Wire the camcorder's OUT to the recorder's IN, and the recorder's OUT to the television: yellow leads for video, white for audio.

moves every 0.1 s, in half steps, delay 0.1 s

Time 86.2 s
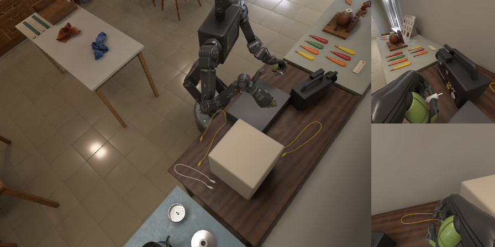C560 R589794443562575524537500407002t517534606i518559607m506543574r490540566l479539559e496814452 L617831513525584451412497452000t518464606i519444608m506455562r490457556l478459551e583833588

R596520551494478513500 L528560502508500513500
R599520553494476513500 L534576501510500518500e502502512
R599522553492474513500 L540590502509500522500e507500509
R601522553490474513500 L542596500511502524500e506498503
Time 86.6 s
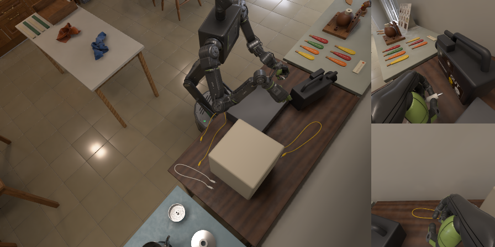C560 R610799454548582530553500415002t517534606i518559607m506543574r490540566l479539559e516811453 L625848513513589457413489451000t518464606i519444608m506455562r490457556l478459551e583833590

R601522553490476513500 L538588491509502520500e505496491
R601520553490476513500 L533570483504500511500e507492483
R603522556488474512500 L524548477501500504500e507490481
R603522554488474510500 L513528480e513486484
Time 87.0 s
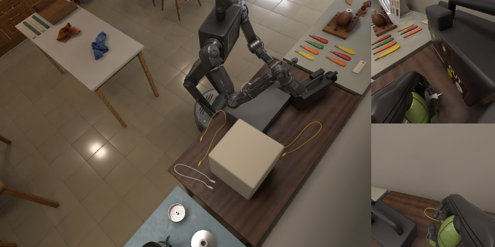C560 R632805466533589531569500427002t517534606i518559607m506543574r490540566l479539559e537806458 L632865509503592461414482451000t518464606i519444608m506455562r490457556l478459551e584832587

R601522553489476508500 L506514489e511490492
R595524553489476508500
R571536541491482507500
R547548527493490503500
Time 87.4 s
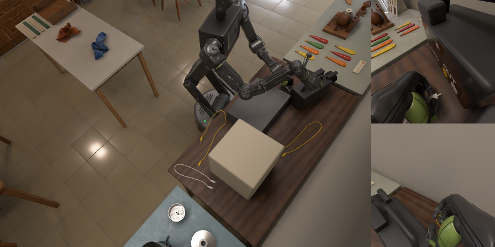C560 R652811476521594529580501440002t517534606i518559607m506543574r490540566l479539559e552799468 L633867508503592461414482451000t518464606i519444608m506455562r490457556l478459551e585831587

R520550513496496499500 Lt503475481i507526477
R503540505
R498522502
R498506502500500500500
